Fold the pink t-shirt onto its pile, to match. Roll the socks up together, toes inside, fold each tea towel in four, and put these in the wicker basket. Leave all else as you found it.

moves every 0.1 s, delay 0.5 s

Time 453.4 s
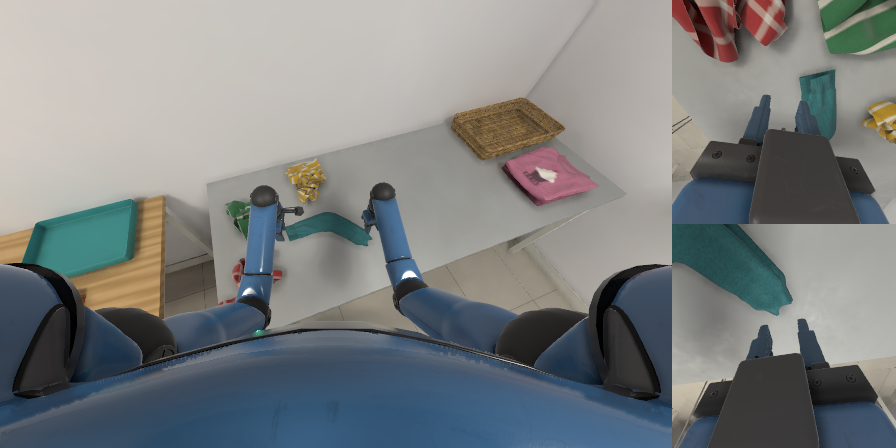C560 R536701361500600500594500533036e549647283 L448691351500600501501499600036e446650273 E500560

B524486476
B519488481
B513492487
hold
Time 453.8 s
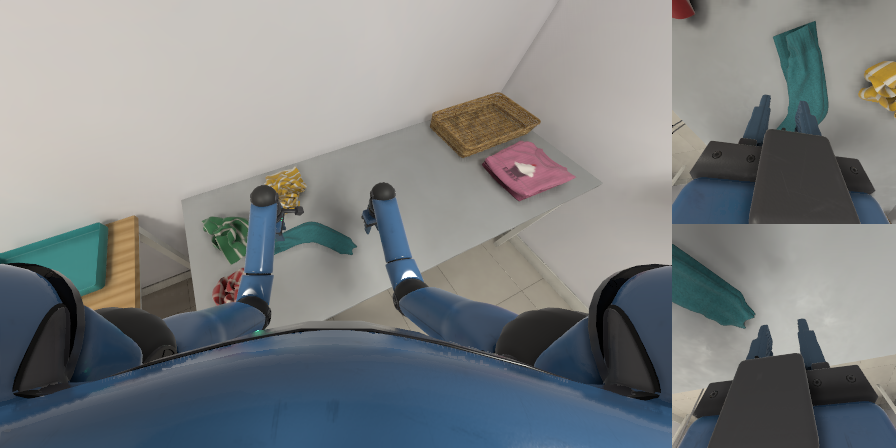C560 R536701360500600500594500533036e547647280 L447691350500600500501500600036e445650271 E500560

hold
hold
R498498498
hold
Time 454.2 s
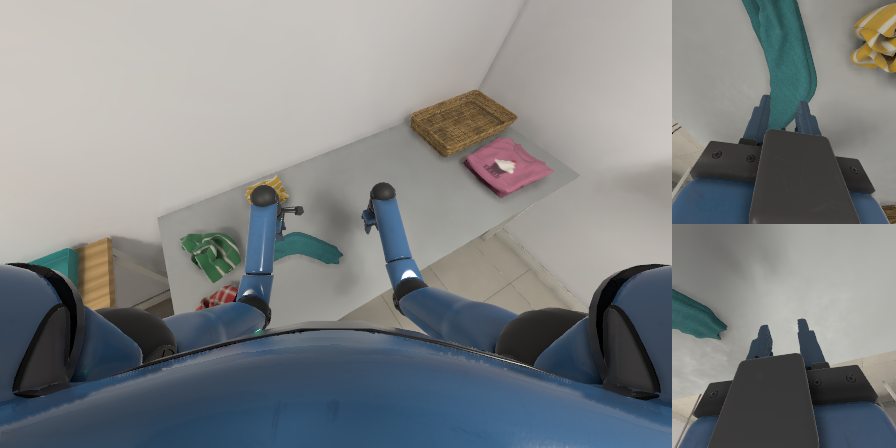C560 R535702360500600500594500533036e546647280 L447691349500600500501500600036e444650270 E500560

hold
hold
hold
hold
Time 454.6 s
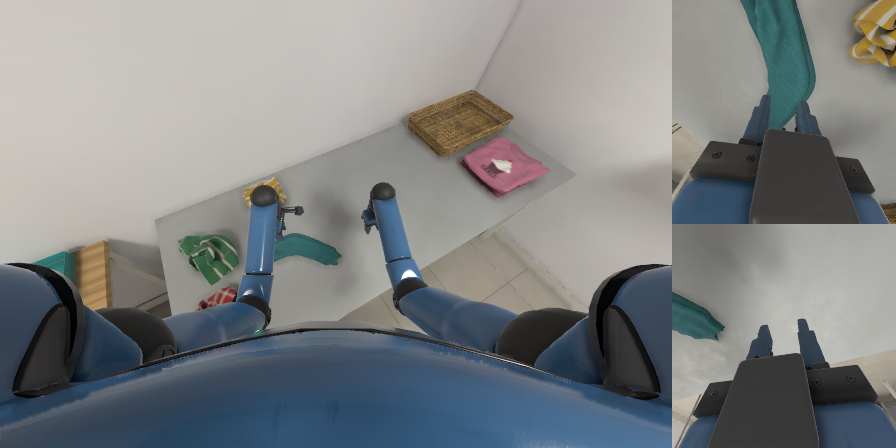C560 R536701360500600500594500533036e548647282 L447691350500600501501499600036e446650272 E500560

hold
R501499498500500500524 L501500499500502500503
R503498498500501500500 L504501499500505500500
R506497497501502500500 L508502499500508501500
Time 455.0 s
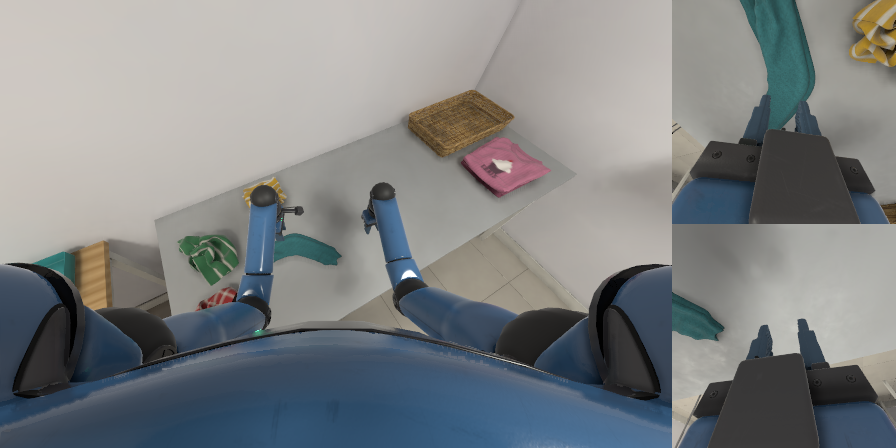C560 R535701360500600500594500533036e547647281 L447691350500600500501500600036e445650271 E500560

R508497495501502500500 L510502498499510501500
R509495493501502500500 L511502496499513501500
R510494493501503500500 L513502496499515501500
R511494492502503500500 L514503496499516501500
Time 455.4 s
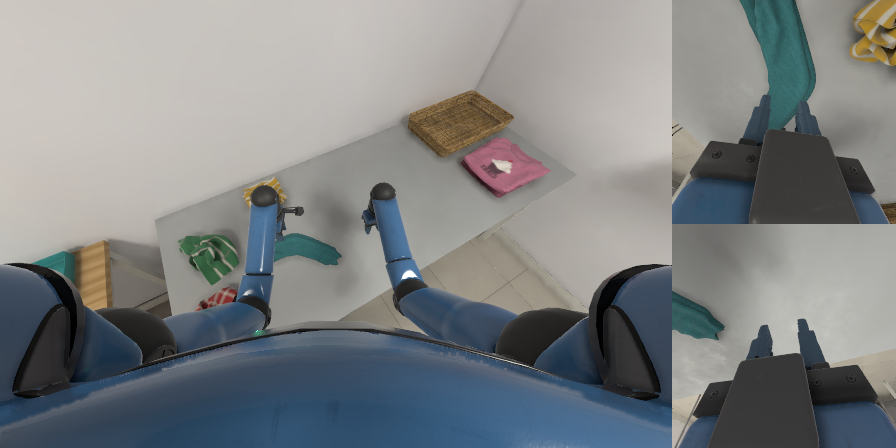C560 R536701360500600500594500533036e548647281 L448692350500600501505499600036e445650272 E500560

R511494493502502500500 L514503497500516501500
R511494492501503501500 L514503497500516501500
R511494492501503501500 L515503497499516501500
R511494493501503500500 L514503497499516501500
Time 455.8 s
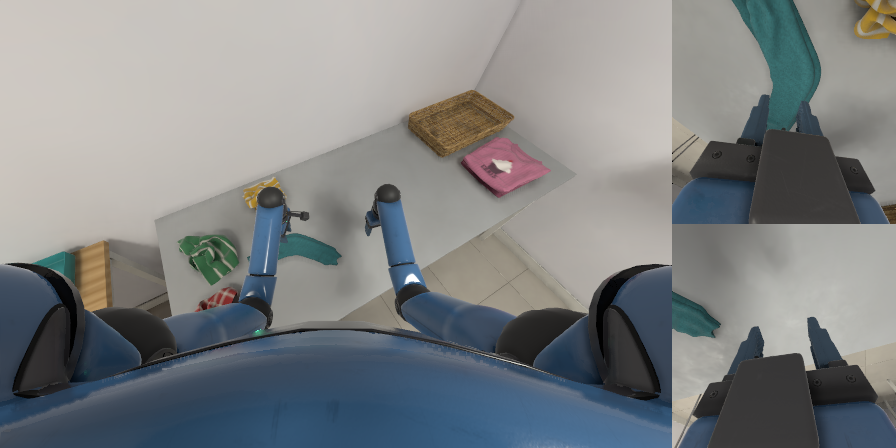C560 R541699357500600502596499529060e549648277 L454693348498600499527501596039e447650271 E500560

R511494493501503500500 L514503497499516501500
R511494492501503500500 L514503496499516501500
R511494492501503500500 L514503497500516501500
R511494493502503500500 L514503497500516501500
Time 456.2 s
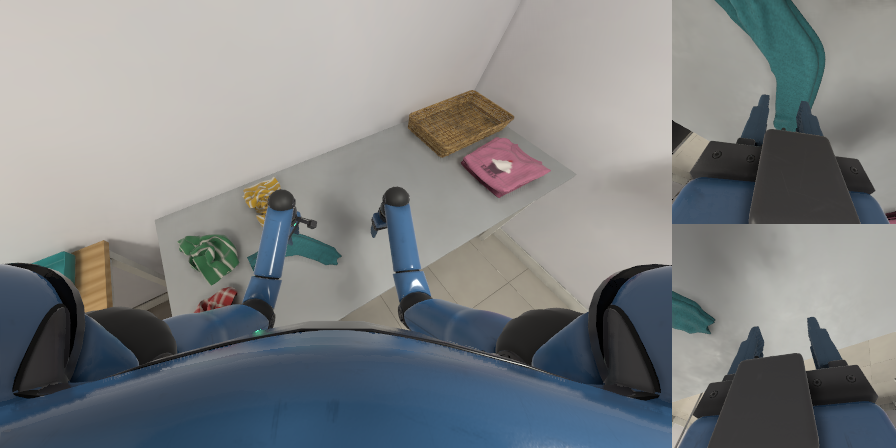C560 R545696354499600504597500525060e551650272 L459694347496600499547503588039e448651270 E500560

R511494493502502500500 L514503496499516501500
R511495492501502500500 L514503496499516501500
R511494492501503500500 L514503497499516501500
R511494492501503500500 L514503497499516501500
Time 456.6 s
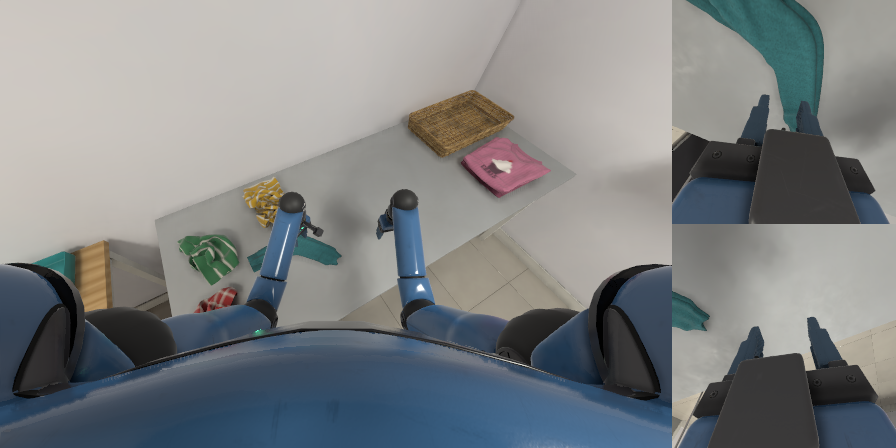C560 R550693350499600506598500520060e552651268 L466696346494600500569504572039e450651269 E500560

R511494492501503500500 L514503497499516501500
R510494493502503500500 L514503497499516501500
R511494493502503500500 L514503497499516501500
R511494492501503500500 L514503497500516501500
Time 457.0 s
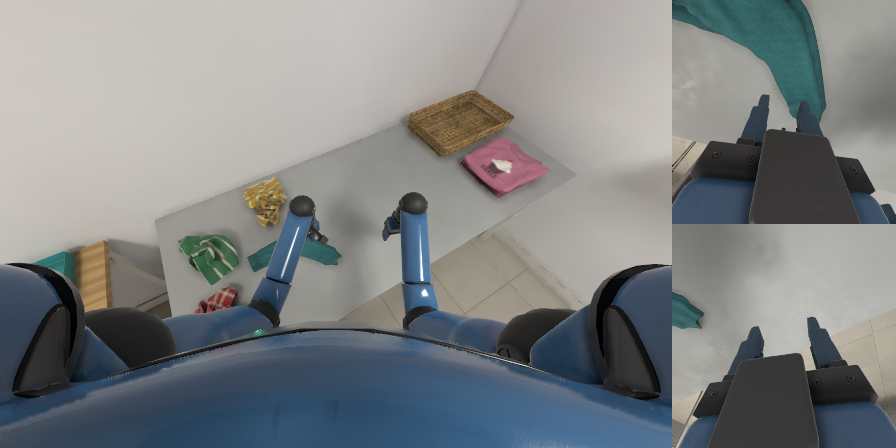C560 R554691347499600509599499517060e553652264 L471697344492600500583507555039e451651269 E500560

R511494492501503500500 L514503497500516501500
R511494493501503500500 L514504496499516501500
R511494493501503500500 L514503497499516501500
R511495492501503500500 L514503497499516501500
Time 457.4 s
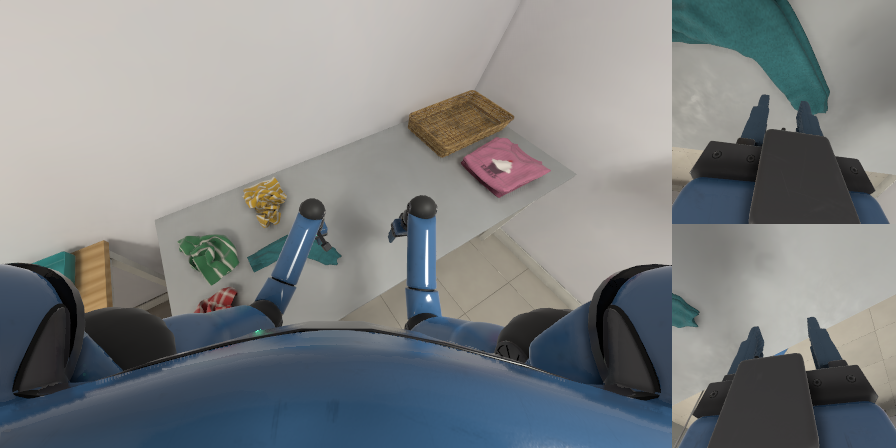C560 R559689344499599511599499513060e553652261 L478699343490600500594509533039e453650269 E500560

R511494492502503500500 L514503497499516501500
R511494492502503500500 L514503497499516501500
R510494492501503500500 L514503497499516501500
R511494493501503500500 L515503497499516501500
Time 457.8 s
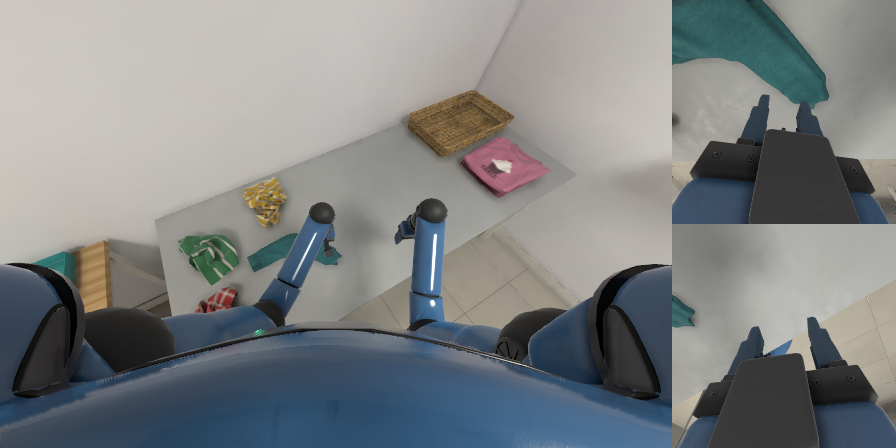C560 R564686340500599513600499508060e554653258 L484700341489599502599511509039e455650269 E500560

R511494493501502500500 L514503497499516501500
R510495493501502500500 L512503498500514501500
R508496494501502500500 L510502498500511500500
R505497496501502500500 L507501498499508500500
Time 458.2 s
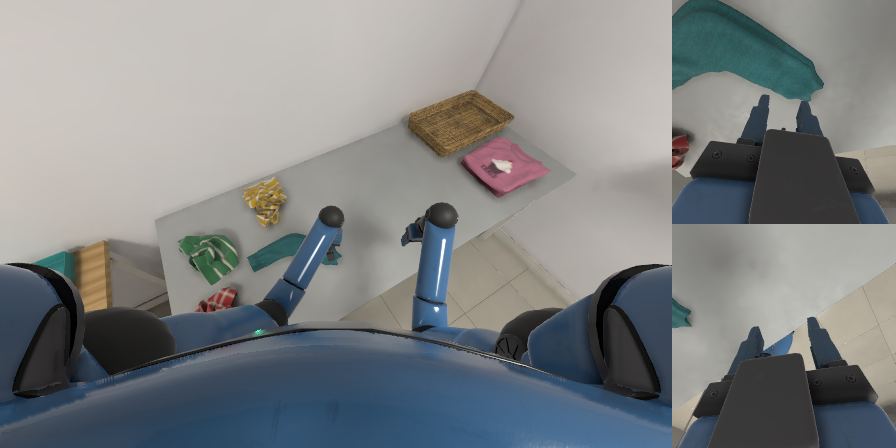C560 R569683337500599515600499503060e554653255 L490702340488599504598513484039e457650269 E500560

R503498498 L505501498500506500500
R502499499 L503501499500503500500
hold
hold
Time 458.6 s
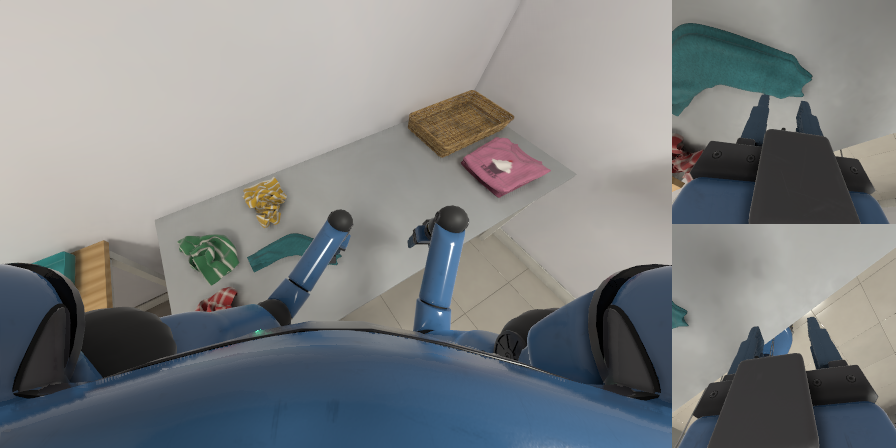C560 R573681334500599517600500500060e554653252 L496703339487599506592514464039e459650269 E500560

hold
R500502500 L500501500
R500508500e500508500 L500508500e500508500
R500516499e500517500 L500516500e500517500
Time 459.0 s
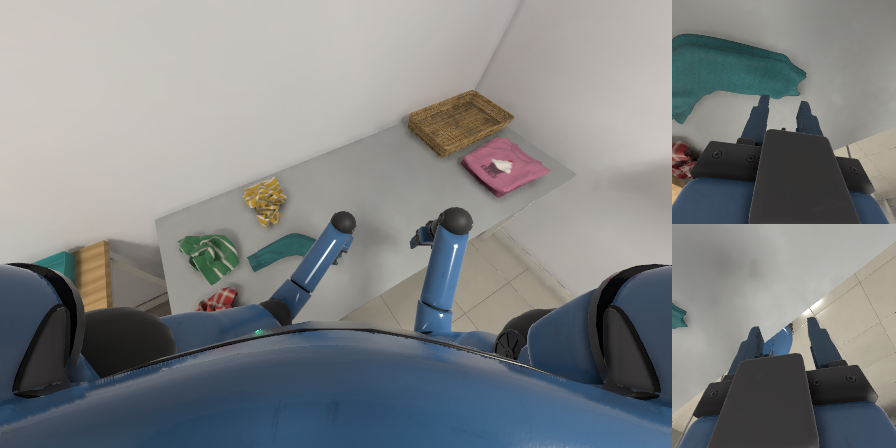C560 R574681333500598518600500499060e554653252 L497704339487599506590514459039e459650269 E500560

R500522500e500522500 L499522500e500522499
R500525501e500521499 L500526500e500521499
R500523500e500520499 L500524500e500520500
R500520500e500520500 L500520500e500520500
R500518500e500520500 L500518500e500520500
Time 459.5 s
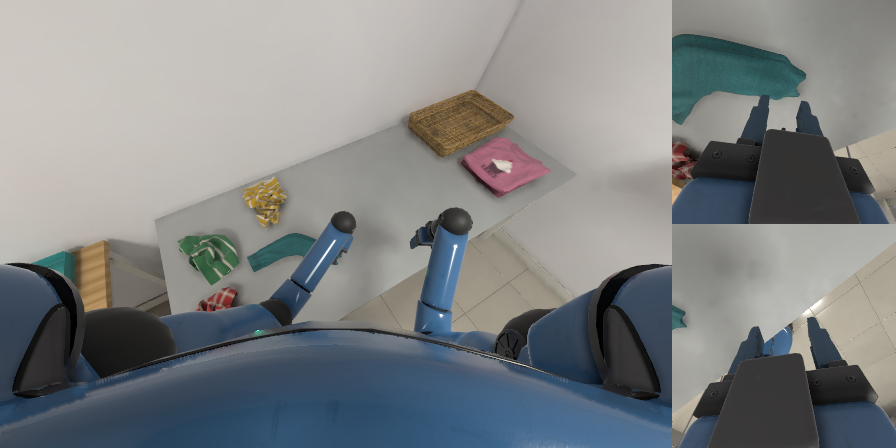C560 R574681333500598517600500499060e554653252 L497704339488599506590514459039e459650270 E500560

R500515500e500520502 L500515499e500520500
R500508500e501514502 Le500515500
hold
L500500500
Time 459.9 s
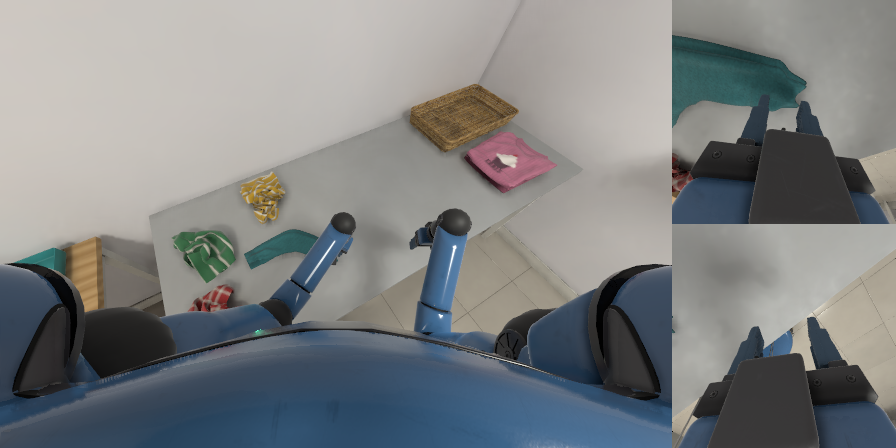C560 R574683333500598517600500499060e553653251 L497705339488599506590514459039e459650269 E500560

R500500499
hold
hold
L500503501
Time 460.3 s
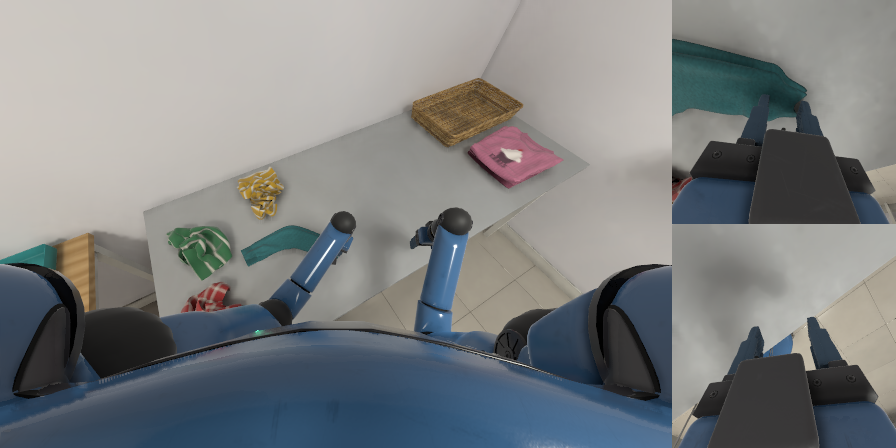C560 R574680334501598518600500499060e554653252 L497703339488599506590514459039e459650269 E500560

L500507502
L500506502
hold
L500500500500500500497
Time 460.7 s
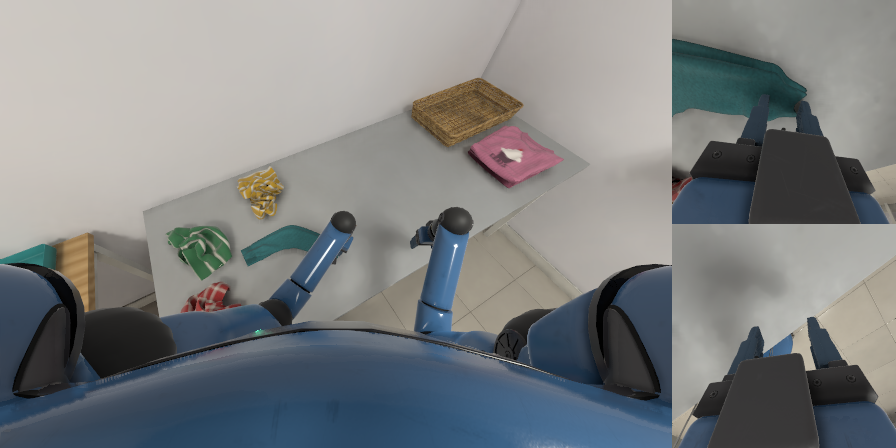C560 R574681334500598518600500499060e554653252 L497703339488599506590514459039e459650269 E500560

L500499500500500500509
hold
L500500500
hold
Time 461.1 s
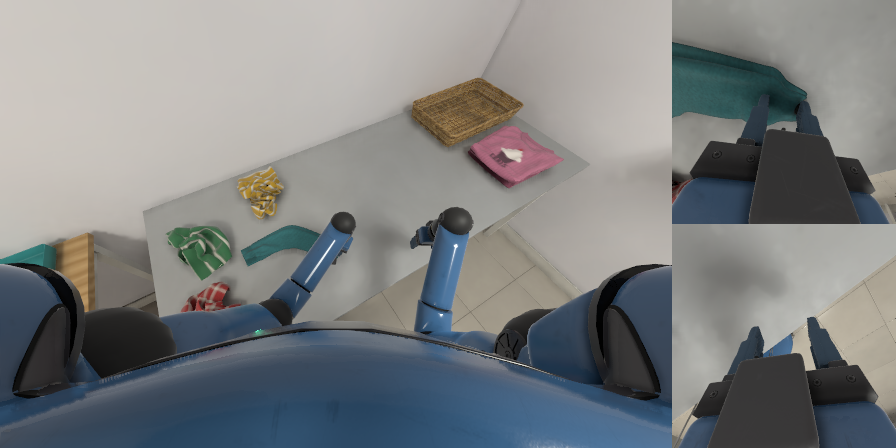C560 R574681333500598518600500499060e554653252 L497706339487599506590514459039e459650270 E500560

hold
hold
hold
L500501500
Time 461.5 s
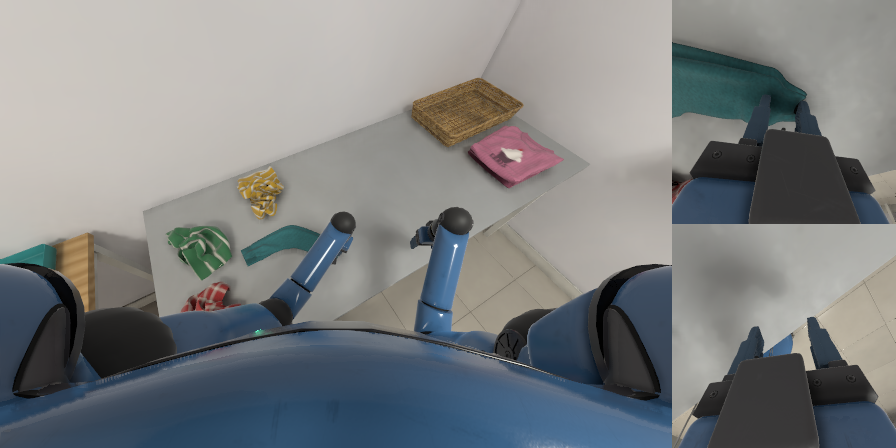C560 R574681333500598518600500499060e554653252 L497705339488599506590514459037e459649270 E500560

L499503500
L499503500
L500503500
L500503500
hold
L499503500
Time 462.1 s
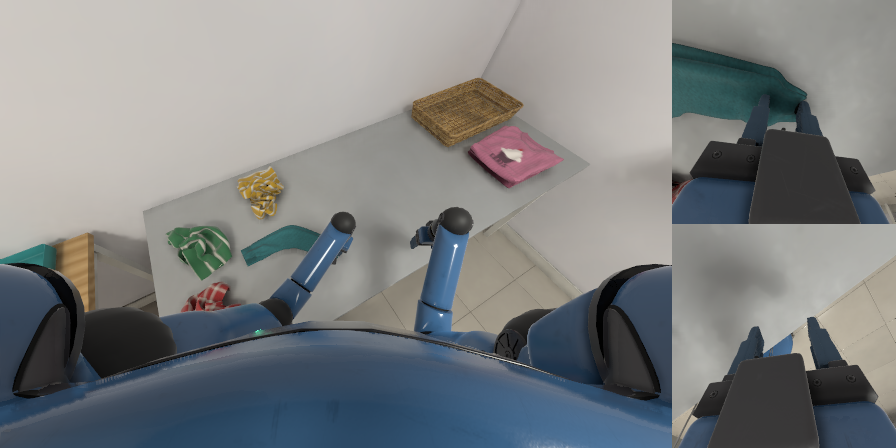C560 R574681333500598518600500499060e554653252 L497706339487599506590514459038e459649270 E500560

hold
hold
L499503500500500501497
hold
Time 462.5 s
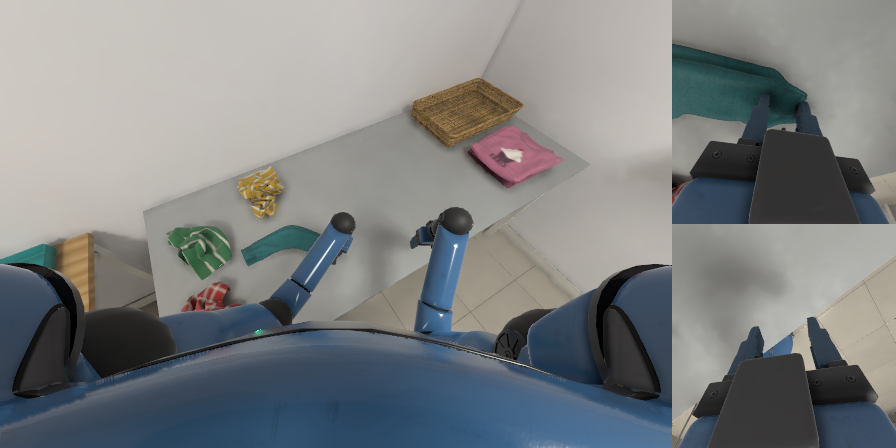C560 R574681334500598518600500499060e554653252 L497706340488599506590513459037e459649270 E500560

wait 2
L499502499500500500497
hold
L499503500500500501497
hold
L499503499500500500497
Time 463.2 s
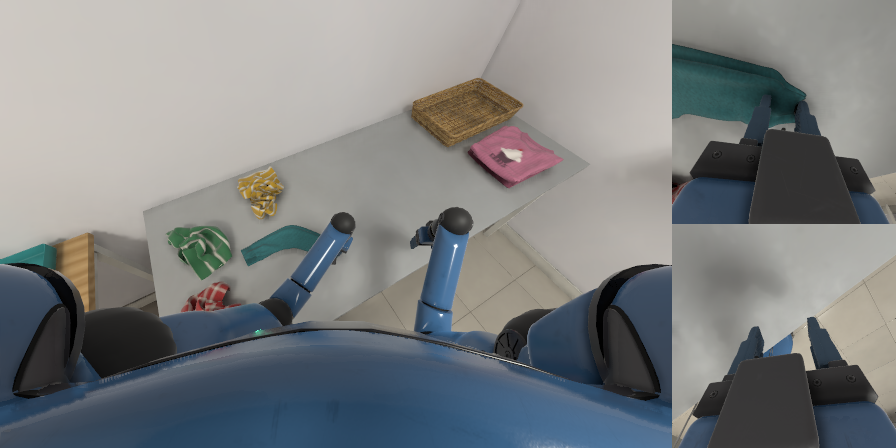C560 R574681334500598518600500499060e554653252 L497706340488599506590514459035e459649270 E500560

hold
L499503500499500501497
hold
L499503499500500500497
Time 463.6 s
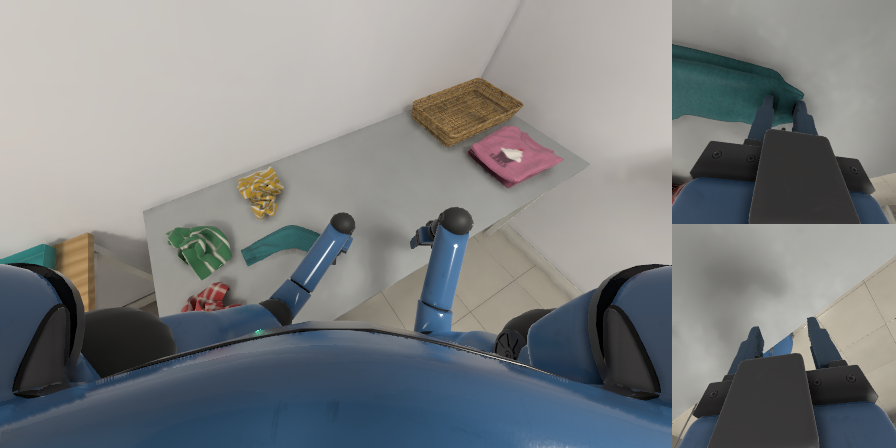C560 R574681334500598518600500499060e554653252 L497706340487599506590514459029e459650270 E500560

hold
L499503499500500500497
hold
L499503499499500501497
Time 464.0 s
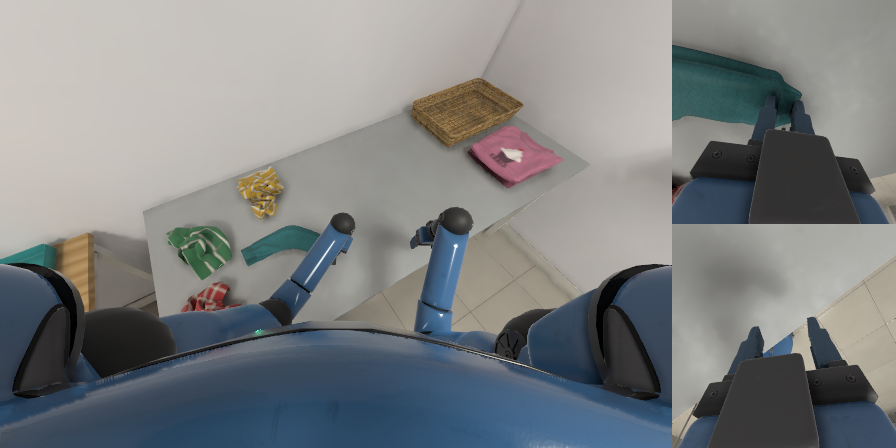C560 R574681334500598518600500499060e554653252 L497707340487599506590514459023e460649270 E500560

hold
L499504500500500500497
hold
L499503499500500500497
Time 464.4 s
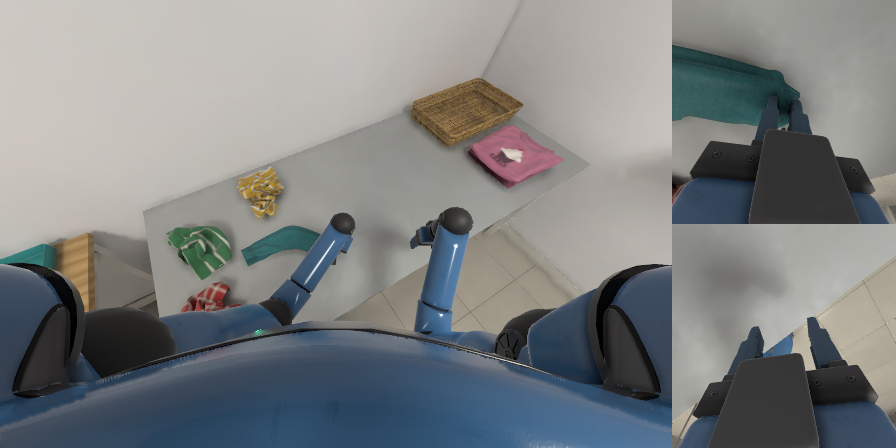C560 R574681334500598518600500499060e554653252 L497707340488599506590514459018e459650270 E500560

hold
L499504499499500500497
hold
L500503499499500500497
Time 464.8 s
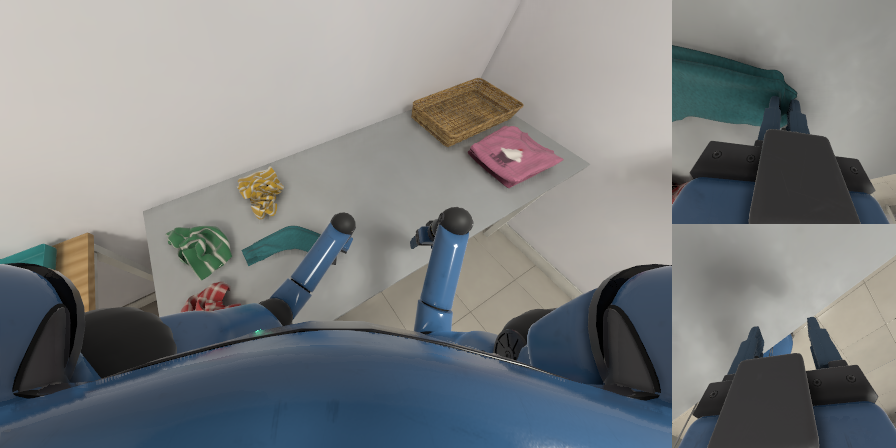C560 R574681334500598518600500499060e554653252 L497707340488599506590514459014e459650270 E500560

hold
L500504499
hold
hold
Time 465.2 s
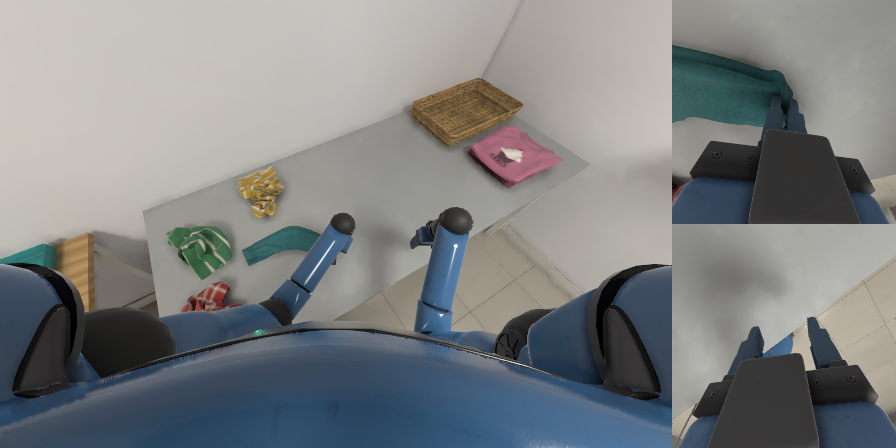C560 R574681334500598518600500499060e554653252 L497707340488599506590514459009e459650270 E500560

hold
hold
L500501499
L500499499
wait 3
L499498500499500498500
